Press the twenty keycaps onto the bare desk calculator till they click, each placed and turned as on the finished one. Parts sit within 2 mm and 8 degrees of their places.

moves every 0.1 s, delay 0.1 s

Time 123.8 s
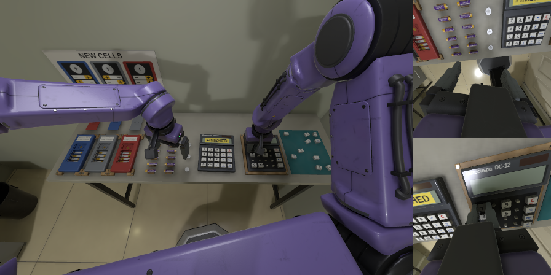C556 R550655339500600500600500498019e550524303 L471619317500600500595500468094e404536277

R500503501499500500504
R500501500
R500495500
R501487500
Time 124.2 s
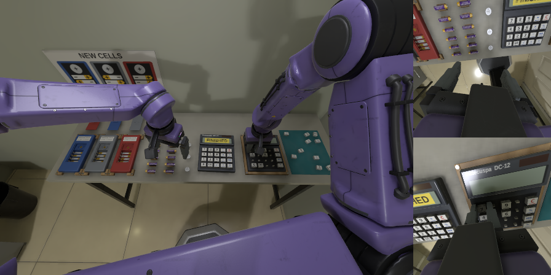C556 R550655339500600500600500498023e550524303 L471619317500600500595500468094e403536277

R507482502501503500500
R516482503500508500500
R533488506500516500500
R548494510500523500500
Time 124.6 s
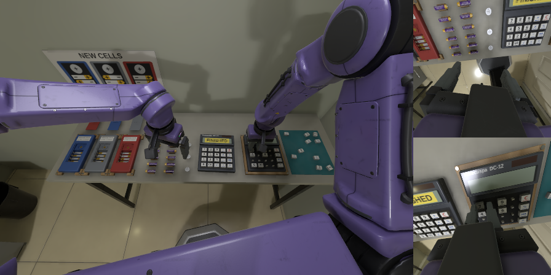C556 R552650339500600500600500495023e551521301 L471619317500600500595500468094e404536277

R558499512500527500500
R562500513500529500500
R563500513500529500500
R562500513500529500500
